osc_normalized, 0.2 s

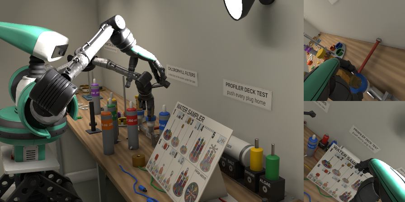R 353 -297 387, 0 0 -100, 100 0 0, 96, tips 15 -12 123, 21 106 124, 4 106 125, -13 107 122, -28 104 102. L 556 139 132, -1 0 -100, -46 -89 1, 42, tips 14 -19 124, 24 -77 125, 6 -75 125, -9 -40 59, -21 -40 54. Base. Camera -132 -1467 623, 39 89 -23, 91 -41 -4

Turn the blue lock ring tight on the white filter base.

[0.000, 0.000, 0.000, 0.000, 0.000, 0.000, -1.00, 0.000, 0.000, 0.000, 0.000, 0.000, 0.000, 0.000, 0.000, 0.000, 0.000, 0.000, 0.000, 0.000, 0.000, 0.000, 0.007, 0.004, 0.000, 0.008, -0.009, -0.681, 0.43, 0.009, -0.002, 0.000, 0.000, 0.000, 0.000, 0.000, 0.000, 0.000, 0.001, -0.005, -0.009, -0.002, -0.005, -0.008, 0.000, 0.000, 0.000]
